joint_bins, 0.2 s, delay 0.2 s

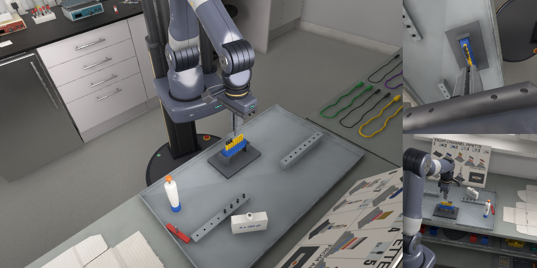R joints -1 25 93 0 62 -104, 469 6 140, 0 0 -100, -97 -25 0, 6. Torso joints 429. Base. Camera 990 -292 669, -69 25 -68, 41 91 -8

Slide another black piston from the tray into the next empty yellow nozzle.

129 130 128 127 126 128 0 128 128 128 128
